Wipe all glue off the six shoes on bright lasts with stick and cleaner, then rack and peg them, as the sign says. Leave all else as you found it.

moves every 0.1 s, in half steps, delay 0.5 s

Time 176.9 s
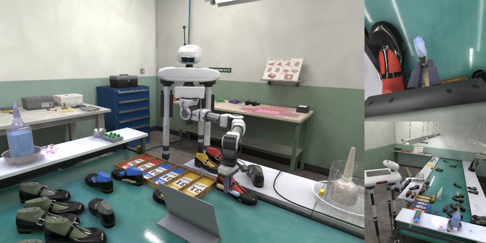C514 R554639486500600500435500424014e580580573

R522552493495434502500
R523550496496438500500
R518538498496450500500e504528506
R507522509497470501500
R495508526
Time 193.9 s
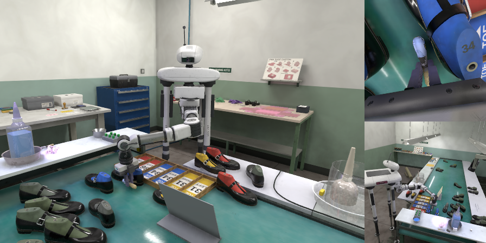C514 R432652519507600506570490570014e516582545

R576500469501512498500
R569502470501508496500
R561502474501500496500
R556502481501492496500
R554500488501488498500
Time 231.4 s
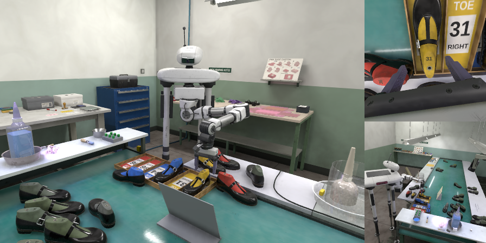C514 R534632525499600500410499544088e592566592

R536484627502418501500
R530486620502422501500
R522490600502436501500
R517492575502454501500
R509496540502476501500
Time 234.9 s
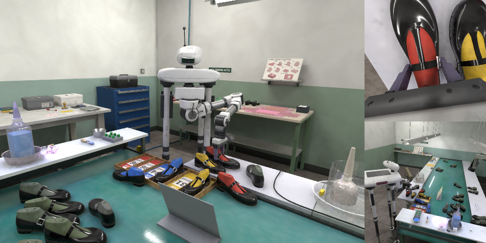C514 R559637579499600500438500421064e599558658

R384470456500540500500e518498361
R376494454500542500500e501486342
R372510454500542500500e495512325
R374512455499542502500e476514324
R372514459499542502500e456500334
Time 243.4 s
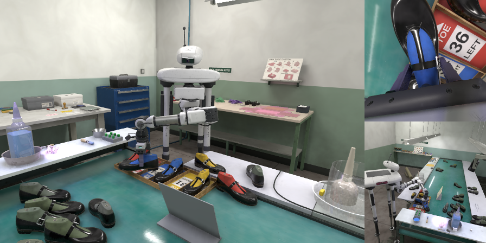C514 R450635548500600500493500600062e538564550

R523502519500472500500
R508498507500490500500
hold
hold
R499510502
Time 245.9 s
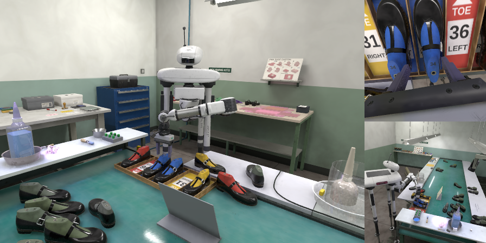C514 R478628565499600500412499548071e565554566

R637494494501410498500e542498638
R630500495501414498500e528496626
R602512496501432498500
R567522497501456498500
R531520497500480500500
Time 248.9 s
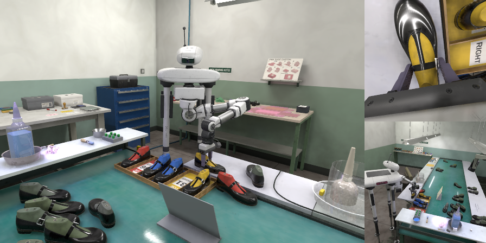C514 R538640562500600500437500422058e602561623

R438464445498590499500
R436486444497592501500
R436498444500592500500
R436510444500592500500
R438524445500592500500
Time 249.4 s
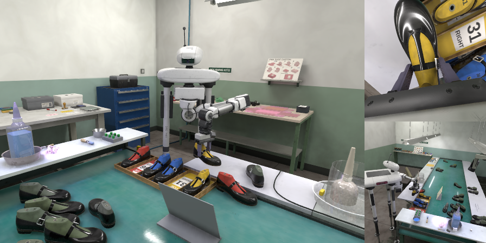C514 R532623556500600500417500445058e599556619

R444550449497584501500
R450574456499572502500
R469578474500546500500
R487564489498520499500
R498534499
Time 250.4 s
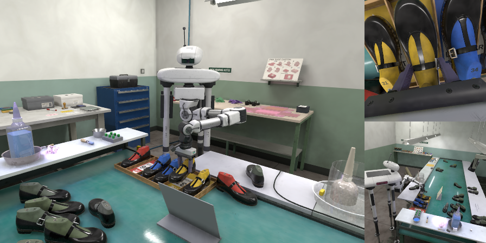C514 R506639534500600500423500564058e584570579

R503526497499500502500
R503536497e506528502
R502536501500500500510
R499522502500500500509
R500506500
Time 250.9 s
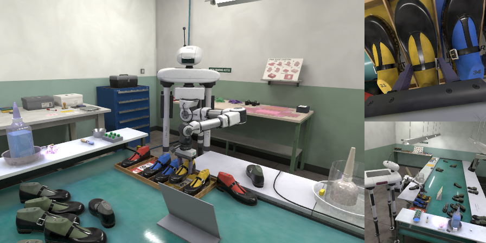C514 R506640534500600500423500563058e585571579

R500498500
hold
hold
hold
hold
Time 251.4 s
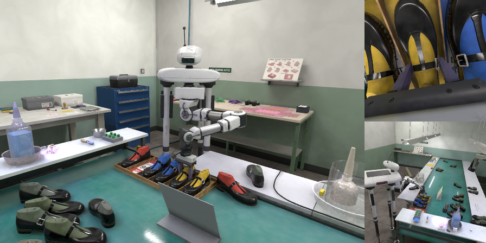C514 R507648534500600500423500563058e585576579

R500466500
R503428499500498500500
R513398494500490500500
R530396488500478500508
R566420471501454498500
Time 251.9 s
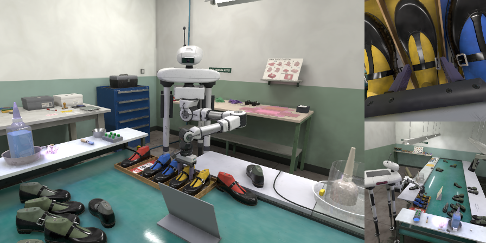C514 R507647534499600500423499563067e585576579

R601454459501430498500
R619490451500416500500
R623512450500412500500
R623524450500412500500
R623526450500414500500e516516525
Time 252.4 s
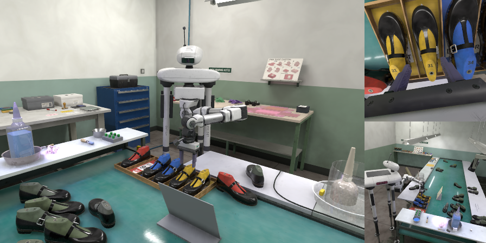C514 R511627532499600499416500555067e586566583

R621526451500416500500
R614526453501420498500
R593520462499434497500
R566514471499452497500
R535508485498474499500
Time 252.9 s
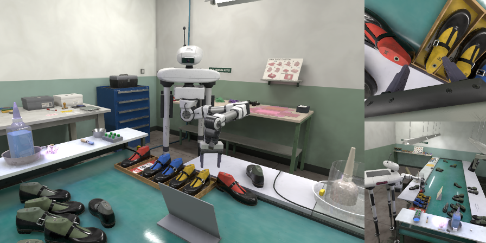C514 R541627519499600500402499483075e592563593

hold
hold
hold
R497530497
R495560496
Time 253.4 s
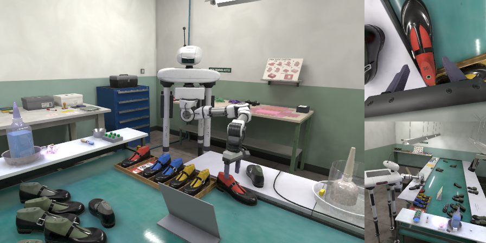C514 R565632509500600500428500431075e594566595

R495574496
R499564497500500500460
R500540500500500500460
R500518500500500500460
hold
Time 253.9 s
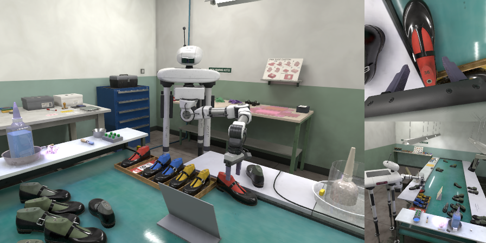C514 R565636509500600500428500430075e594568595

R494504498499502502460
R496504499499502502490
R496504499499500502490
R496504499499500502490
hold
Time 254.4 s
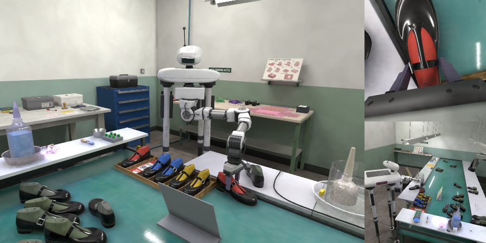C514 R565647509500600500429500430064e594574593

hold
hold
hold
hold
R496490499
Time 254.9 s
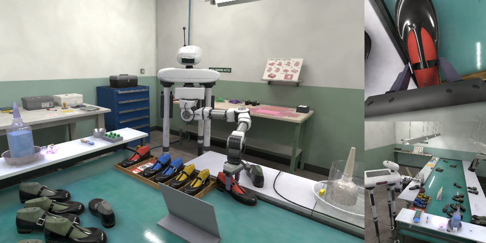C514 R565647509500600500428501430063e594574593

R496474499
R496446499
R496420500
R487394506498504499500
R472384517498510499500
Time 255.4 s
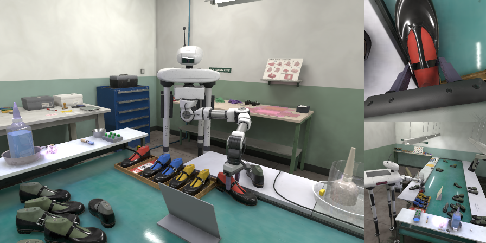C514 R565647509500600500428501430063e594574593

R444398537500522500500
R415428551500532500500e499466515
R395462563501538498500
R389484567501540498500
R386494570500542500500
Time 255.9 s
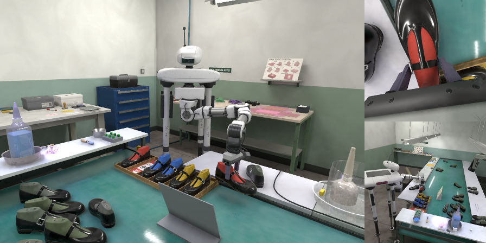C514 R563630509500600500427499431063e594567594

R384498570501542503500
R384498570502542501500
R384500570500542500500
R384498570500542500500
R386498570500542500500e470498448
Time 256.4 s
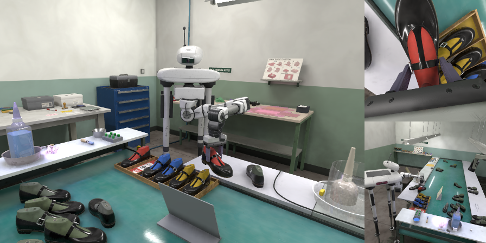C514 R540617524501600500410501456063e593558598

R386498570500542500500
R384498570499542502500
R384498570501542503500
R384498570502542501500
R384498570500542500500
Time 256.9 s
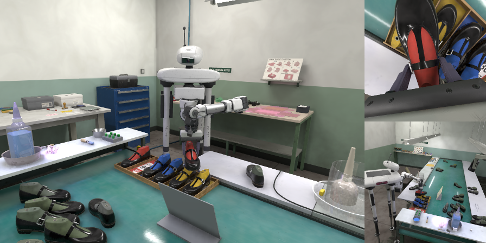C514 R511617542501600500400501492063e589555591

R384498570499542502500
R387506569499542502500
R392522566500540500500e380506427
R406550557500534500500
R426574543500526500500
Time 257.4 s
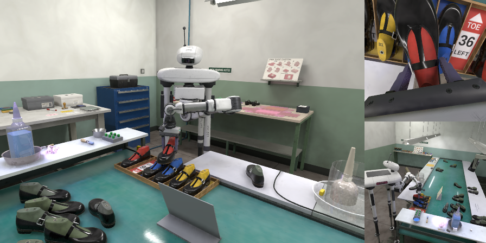C514 R482618561501600500404501529063e574553573

R457576524499514502500
R481562510
R497534503
R500512500
R500498500500500500500
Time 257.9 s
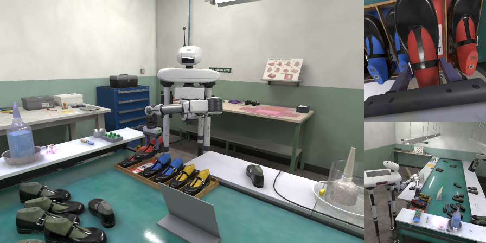C514 R456625578501600500420501559063e544553555

hold
R500498500
R499512497
R499526497499500502500
R498534499
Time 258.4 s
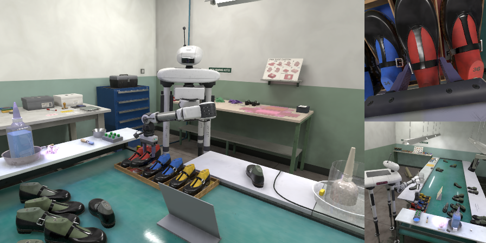C514 R452637580500600499422501563063e535558550

R500536500500500500510
R500522500500500500509
hold
hold
hold
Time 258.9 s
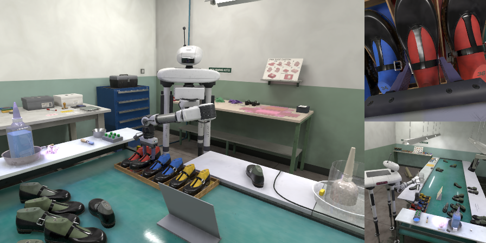C514 R452640580500600500422501563063e535560550

hold
hold
hold
R500466500
R497430503500502500500
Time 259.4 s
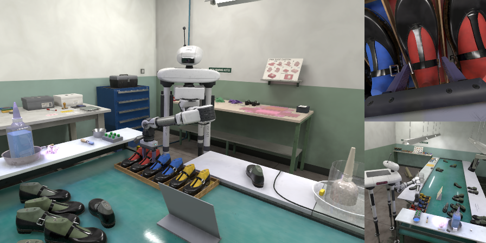C514 R452644580500600500422500563072e534563549

R484410520500510500500
R466412540500520500460
R445420554500530500460
R429430559500538500460
R411440550501542498500
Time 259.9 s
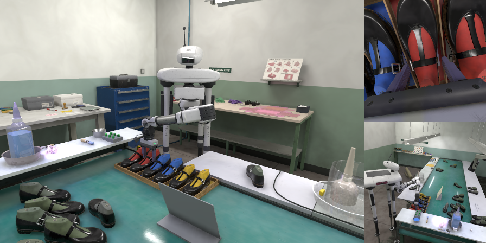C514 R452642580500600500422500563072e534561549

R399446537500542500500
R391452523502542501460e387500505
R389454516502542501500e391506511
R391458511502540501500
R399462507499536502500
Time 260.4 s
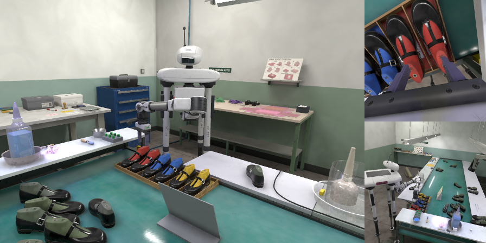C514 R440619591500600499439501579072e523551550

R418470503499528502500
R440480501500520500500
R468490501500510500500
hold
R498500499
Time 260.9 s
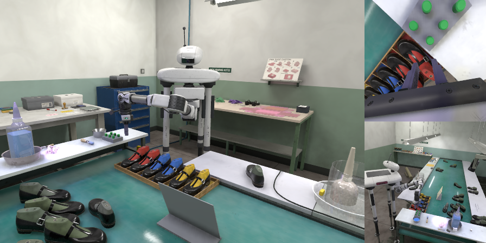C514 R412607597500600501472500596030e494550553

hold
R500504500
R504518500
R506534500
R504538501
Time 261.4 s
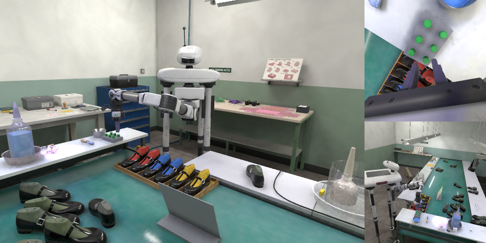C514 R401604597500600500484500599030e482550557

R502532501500500500470
R500522500
R500512500
hold
R500502500
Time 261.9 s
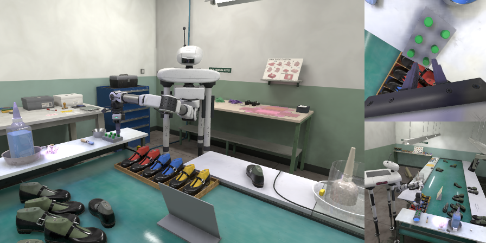C514 R402607597500600500484500599030e482552556

hold
hold
hold
hold
R500476500
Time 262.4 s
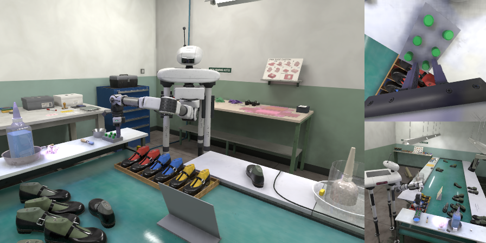C514 R402612597500600500484500599030e482554555

R506454502
R529454507
R562474512
R588500516
R604520520
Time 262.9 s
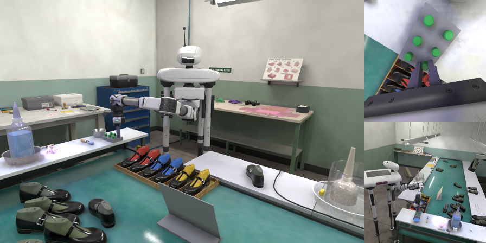C514 R402612597500600500484500599014e482554555

R609536522e584516476
R607544523
R594556518
R577564516
R548562509
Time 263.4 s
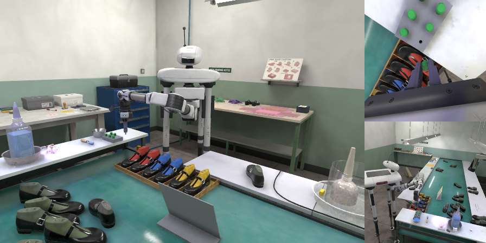C514 R416606600500600500484500599014e491549554

R524552505
R507532503
R502512501
hold
hold
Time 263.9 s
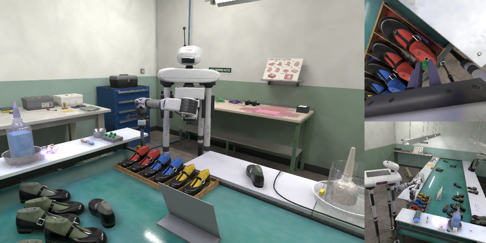C514 R439619604500600500484500599014e510554549

hold
R498504499
R498510499
R500518500
R500522500
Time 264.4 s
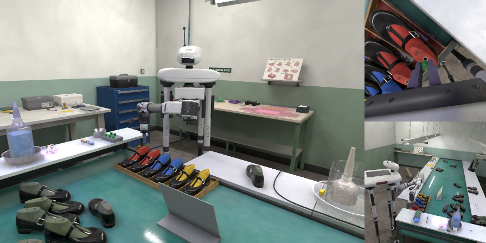C514 R441624605500600500484500599014e511556548

R501526503
R501524503
R501516503
hold
hold
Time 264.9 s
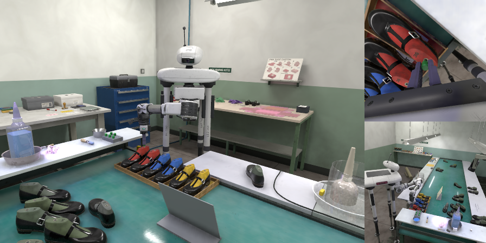C514 R441627605500600500484500599014e511557548

R500500500500500500516
hold
hold
hold
hold
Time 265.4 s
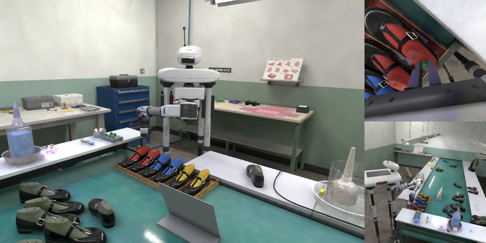C514 R441631605500600500484500599014e510559548

hold
R500498500
R500484500
R498466499
R489444496
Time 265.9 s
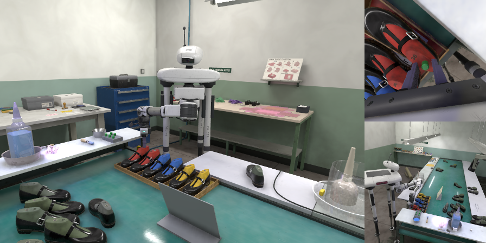C514 R441631605500600500484500599030e510559548

R474432490
R440430478
R408436467e441486508
R387448460
R379458457
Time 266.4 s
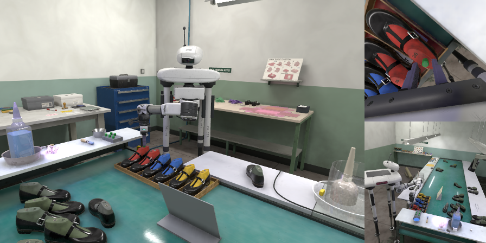C514 R441626605500600500484500599030e510557548

R380466455
R385472459
R406478465
R431484474
R463492486
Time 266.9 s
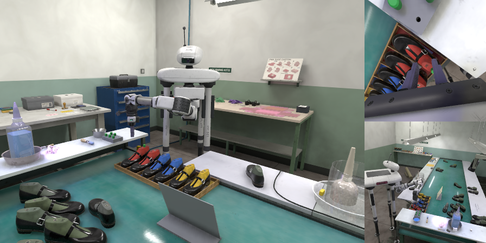C514 R424611599500600501484499599030e500552551

R487498495
hold
hold
R500518500
R500534500
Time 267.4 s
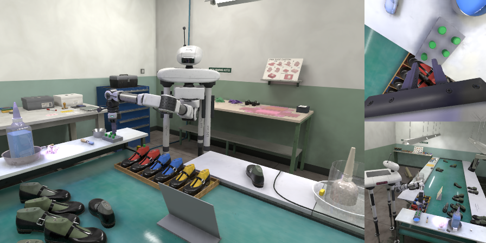C514 R397604590501600501484499599030e481551556

R501540498
R501534498499500502470
R500522500
R502512501
R500504500
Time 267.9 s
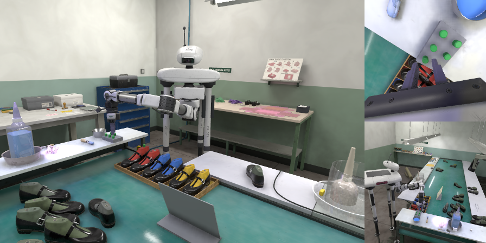C514 R396606590500600500484500599030e480552557

hold
hold
hold
hold
R500478500
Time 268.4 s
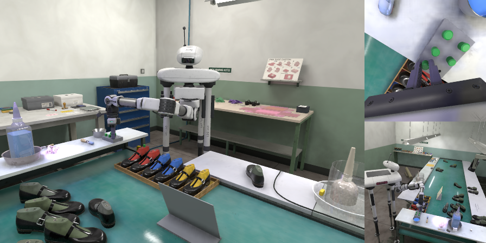C514 R396612589500600500484500599015e480555555

R506456500
R536458501
R570480503
R598508500
R614528502501500498500e598512473
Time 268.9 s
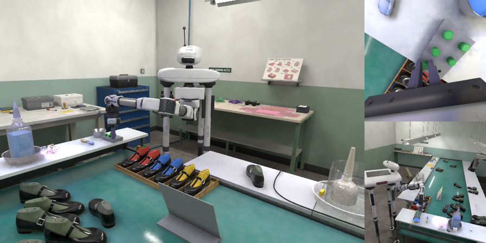C514 R396612589500600500484500599014e480555555

R621540503e606522474
R621544503
R621546503
R621546503
R619544502
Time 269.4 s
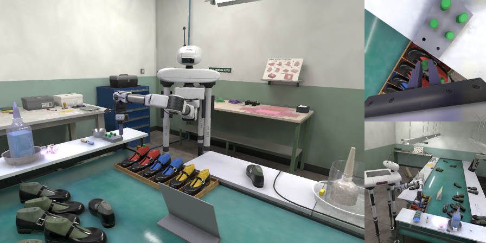C514 R411607589499600500484500599014e492551553

R613540502
R591532502
R563522502
R533512502
hold
